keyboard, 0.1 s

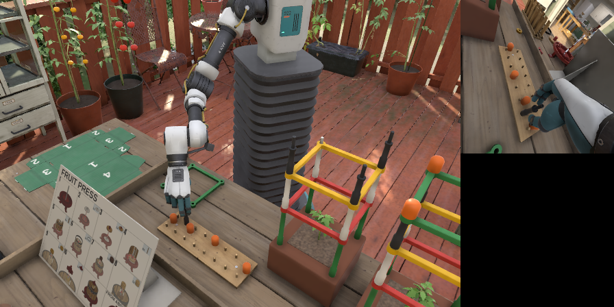R -139 780 773, 0 100 0, 9 0 -100, 28, tips 15 25 125, 24 68 125, 7 68 125, -10 40 66, -21 39 60. Base. Camera 869, 0 59 81, 100 0 0

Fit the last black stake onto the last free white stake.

> a1 f2 w1
